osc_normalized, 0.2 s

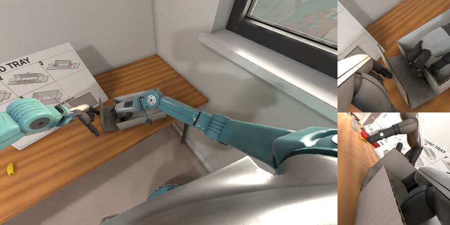R 540 76 15, 16 41 -90, 34 83 44, 4, tips 16 41 119, 21 58 123, 5 63 123. L 510 161 68, -19 -27 -94, -98 9 17, 67, tips 15 9 124, 15 -102 124, 6 -43 75. Base. Camera 153 -26 526, 53 -21 -82, -37 -93 0

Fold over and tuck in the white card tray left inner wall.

[-0.007, -0.004, -0.006, 0.011, -0.011, 0.001, 1.00, 0.001, -0.004, 0.007, 0.000, -0.003, 0.006, 0.000, -0.008, 0.003, -0.001, -0.029, 0.018, 0.007, -0.022, 0.004, -0.38, 0.000, 0.000, 0.000, 0.007, 0.019, 0.006, 0.000, 0.000, 0.000, 0.000, 0.000, 0.000]
